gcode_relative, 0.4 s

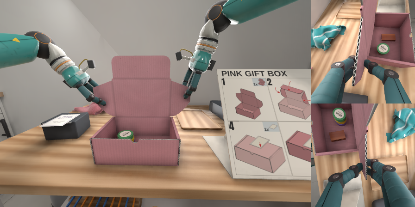R 599 -112 178, 20 25 -95, 98 -10 18, 0, tips 0 -7 144, 12 7 146, -12 7 146. L 608 202 149, 21 -59 -78, -98 -14 -16, 0, tips 0 8 144, 12 -5 146, -12 -6 146. Base. Head 0 15. Camera 201 0 249, 97 0 -26, 0 -100 0

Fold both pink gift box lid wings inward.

T1 G91 G1 X-14.4 Y2.8 Z0.7 A0.3 B4.3 C-13.0 S0.0
T2 G91 G1 X-12.1 Y-2.1 Z0.8 A-0.2 B2.9 C11.7 S0.0
